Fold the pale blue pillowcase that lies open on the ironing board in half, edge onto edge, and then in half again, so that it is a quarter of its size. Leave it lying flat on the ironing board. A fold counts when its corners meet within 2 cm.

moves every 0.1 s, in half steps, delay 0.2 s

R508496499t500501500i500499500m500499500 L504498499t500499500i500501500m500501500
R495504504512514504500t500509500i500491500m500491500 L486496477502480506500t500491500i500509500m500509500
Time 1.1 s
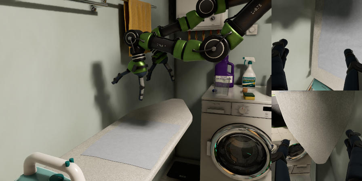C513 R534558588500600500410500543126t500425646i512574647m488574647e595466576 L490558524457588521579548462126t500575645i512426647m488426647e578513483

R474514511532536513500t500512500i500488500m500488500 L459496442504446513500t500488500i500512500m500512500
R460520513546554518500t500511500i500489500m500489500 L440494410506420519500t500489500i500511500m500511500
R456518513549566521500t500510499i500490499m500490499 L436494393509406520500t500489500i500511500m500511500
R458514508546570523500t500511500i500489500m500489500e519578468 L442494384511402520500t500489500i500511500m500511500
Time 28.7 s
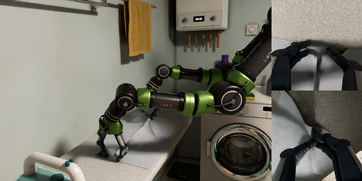C513 R517599543502600500597498524000t500493641i512502641m488501646e619549552 L476606456502600499410503543040t500530645i512473647m488474646e578554453

L492502507t500485496i500511497m500511497
L494502506t500499500i500499500m500499500
L493500504
L495498504t500508503
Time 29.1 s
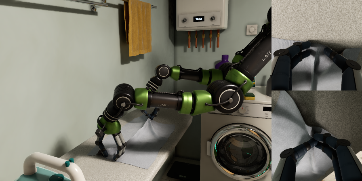C513 R517599543502600500597498524000t500493641i512502641m488501646e619549552 L475606457502600499410503543024t500522643i512480645m488480645e576552453

L495498504t500508503
L496500506t500508502
L496500506t500507502
L497496503
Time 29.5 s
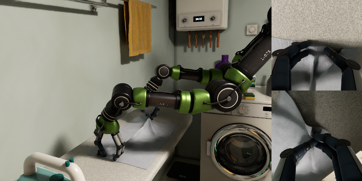C513 R517599543502600500597498524000t500493641i512502641m488501646e619549552 L473606458502600499410503543034t500525645i512474646m488474646e575551453

L501492502t500506501
L506488500
L511484496
Lt500499499
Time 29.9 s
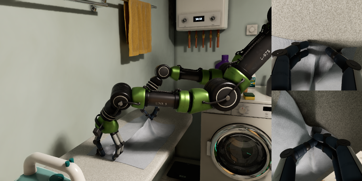C513 R517599543502600500597498524000t500493641i512502641m488501646e619549552 L473605458502600499410503543039t500530646i512474646m488474646e574550454

Lt500496499
hold
hold
hold
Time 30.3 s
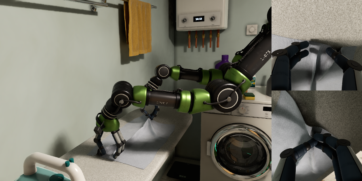C513 R517599543502600500597498524000t500493641i512502641m488501646e620549552 L474604458502600498410503543038t500530646i512474646m488474646e575551453

L503496501
L507498502
L513500500
L516504499501500502500
L515508499
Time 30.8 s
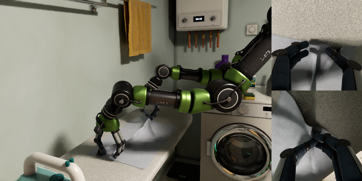C513 R517599543502600500597498524000t500493641i512502641m488501646e620549552 L474604458503600498410503543037t500528645i512474646m488474646e576552453

L508510499
L504506501
hold
hold
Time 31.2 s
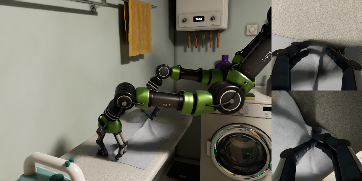C513 R517599543502600500597498524000t500493641i512502641m488501646e620549552 L476605457502600499410502543037t500528645i512474646m488474646e577553453

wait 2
L503500501
L503504501
L503506501
L504510501
hold
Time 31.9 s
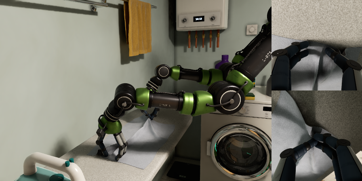C513 R517599543502600500597498524000t500493641i512502641m488501646e619549552 L476606458502600499410502543036t500528645i512474646m488474646e577553453

hold
hold
Lt500496500i500505500m500504500
hold
hold
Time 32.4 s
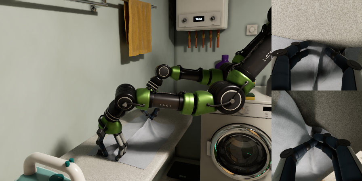C513 R517599543502600500597498524000t500493641i512502641m488501646e619549552 L475606458501600499410501543036t500527645i512474646m488474646e578553453

L506506500t500501500i500505500m500504500
Li500505500m500504500
L506508500i500505500
Lt500501501i500505500m500504501
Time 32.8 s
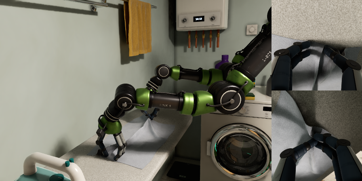C513 R517599543502600500597498524000t500493641i512502641m488501646e619549552 L475606458501600499410501543031t500526645i512478647m488479646e577553453

Lt500501501i500505500m500504501
L504506501i500505500m500504500
Li500505500m500506500
Li500505500m500506500
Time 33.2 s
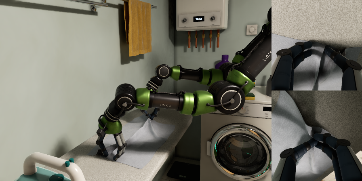C513 R517599543502600500597498524000t500493641i512502641m488501646e619549552 L476606458501600499410501543028t500527645i512482647m488482647e577553453

Li500505500m500506500
Li500506500m500506500
Li500506499m500506499
Lt500501500i500506499m500506499
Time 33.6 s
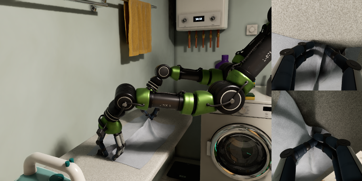C513 R517599543502600500597498524000t500493641i512502641m488501646e619549552 L476606457501600499410501543023t500527645i512487647m488487647e577553453

Li500506500m500506500
Lm500505500
Li500505500m500505500
Li500506500m500506500
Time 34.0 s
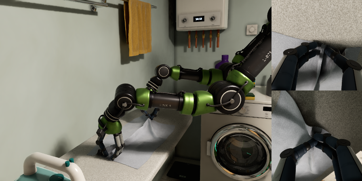C513 R517599543502600500597498524000t500493641i512502641m488501646e619549552 L475606458501600499410501543017t500527645i512493647m488493647e577553453

Li500501499m500501499
Lt500487496i500509495m500509495
L503506501t500474491i500518490m500518490
Lt500467485i500523486m500523486
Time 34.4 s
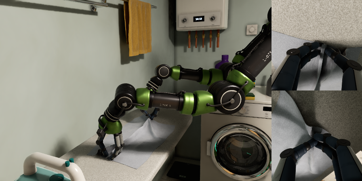C513 R517599543502600500597498524000t500493641i512502641m488501646e619549552 L476606457501600499410502543014t500528645i512497646m488497646e577553453

L506502500t500474488m500517490
L506502500i500518489m500516490
Li500517490m500516491
L504504501
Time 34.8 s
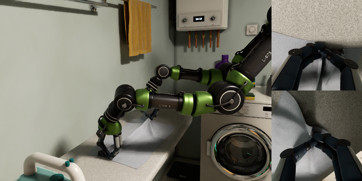C513 R517599543502600500597498524000t500493641i512502641m488501646e619549552 L475607458502600499410502543000t500515641i512505642m488506642e577553453

Lt500478489
L504506501i500518489m500516490
Lt500477489
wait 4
L504508501m500517490
hold
hold
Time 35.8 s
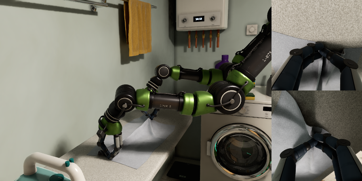C513 R517599543502600500597498524000t500493641i512502641m488501646e619549552 L476607458501600499410501543000t500515641i512507643m488506642e578553453

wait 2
L506492500
L506478500
L507464502
L508454504t500477488i500517489
L509454503
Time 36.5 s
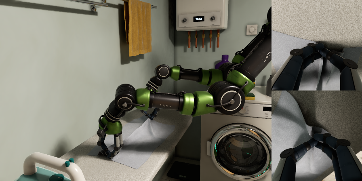C513 R516599543502600500597498524000t500493641i512502641m488501646e619549552 L476606457502600499410502543000t500515642i512507643m488507643e578554453

L511460502
L509474501
hold
L503494501
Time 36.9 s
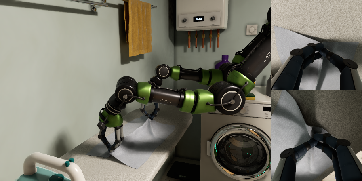C513 R517599543502600500597498524000t500493641i512502641m488501646e620549552 L477599458502600499410502543000t500515642i512507643m488507643e578554453

hold
hold
hold
R503472508 L503474508
R501446515500502500500 L501450515
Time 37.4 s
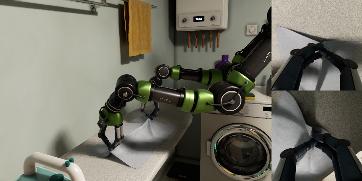C513 R517599543502600500597498524000t500493641i512502641m488501646e619549552 L477598458502600499410502543000t500515642i512507643m488507643e578554453

R500424525501504502500 L500430525
R501418534 L500424532
R500420544501506502500 L498422543501500502500
R499422553499508503500 L496424552
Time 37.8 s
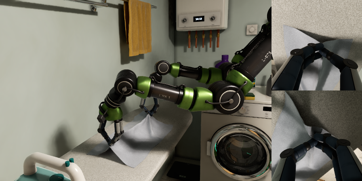C513 R516593545501600500597499524000t500493641i512502641m488501646e619548552 L477592460502600499410502543000t500515642i512507643m488507643e577553454

R498428562499508503500 L496428563501500502500
R496434569499508503500 L495434567501500502500
R496444569500508500500 L495442571
R498452568500508500500 L496452569503500501500
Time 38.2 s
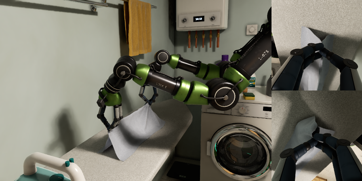C513 R516581553500600500598500520000t500493641i512502641m488501646e617547555 L476581467501600499410501543000t500515642i512507643m488507643e574551457

R496460565501508502500 L495460565503500503500
R498466562501508502500 L496466563
R498474558501508502500 L496474556
R499480553499508503500 L496478552501500502500
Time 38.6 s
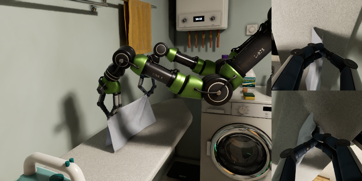C513 R515572564500600500599500516000t500493641i512502641m488501646e615544560 L475572478500600500410500543000t500515642i512507643m488507643e571548462

R499488536 L499486536
R501492521 L501492521
R503496508 L503496508
hold
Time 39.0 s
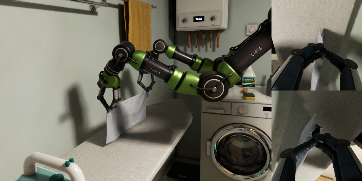C513 R514569572498600499599502512000t500493641i512502641m488501646e614542564 L474569487499600501410499543000t500515642i512507643m488507643e570546466

hold
hold
hold
hold
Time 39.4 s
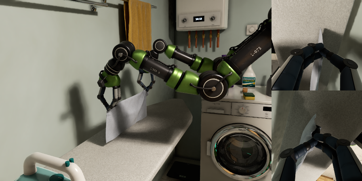C513 R514569573498600499599502511000t500493641i512502641m488501646e614542564 L474569487499600501410499543000t500515642i512507643m488507643e570545466

hold
hold
hold
hold
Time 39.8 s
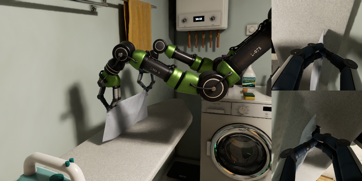C513 R514569573498600499599502511000t500493641i512502641m488501646e614542564 L474569488499600501410499543000t500515642i512507643m488507643e570545466

hold
hold
hold
hold
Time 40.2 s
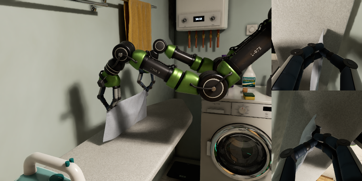C513 R514569573498600499599502511000t500493641i512502641m488501646e614542564 L474569487499600501410499543000t500515642i512507643m488507643e570545466

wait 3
R527514491504500507500 L526514489503500508500
R551532481507500515500 L549530477505500515500
R576542468512500523500 L575542464511500526500
R588542462515500531500 L588540460515500533500
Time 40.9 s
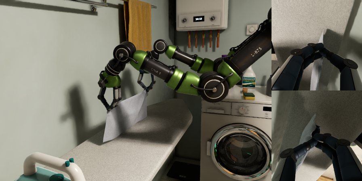C513 R515570572497600500599503511000t500493641i512502641m488501646e614543564 L475570487497600501410497543000t500515642i512507643m488507643e571546466

R594546460517500537500 L592546459517500537500
R592554460517500539500 L590552461517500539500
R587562464520496540500 L587562464520500540500
R581568466522492541500 L581566466520500542500
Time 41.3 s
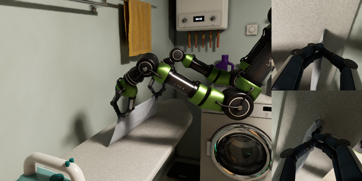C513 R528577566480598508597519512000t500493641i512502641m488501646e633559559 L487577480479597509412477542000t500515642i512507643m488507643e590561460

R576570468524490540500 L576570468520500542500
R570570470526488540500 L570570470518500542500m500517489
R566568471527486535500 L564568472517500539500
R561568473525484532500 L561568473516498535500
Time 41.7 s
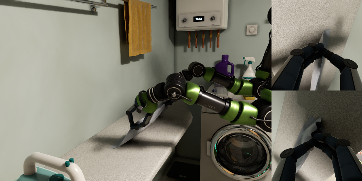C513 R541590560456587520589540521000t500493641i512502641m488501646e665572554 L501589475456587521421451538000t500515642i512507643m488507643e623573455

R555560475523484526500 L557560475514498529500
R553550476520486521500 L552550474510498524500
R552536478515488512500 L551536475508498516500
R549526477510490505500 L549524477
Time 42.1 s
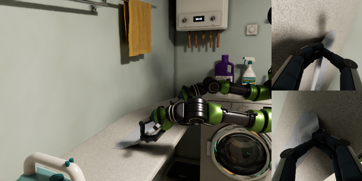C513 R549598556442577526581549533000t500493641i512502641m488501646e679574555 L509598471443577527430436533000t500515642i512507643m488506643e637574455

R535514484 L537512483
R520506491
Rt500521488
hold
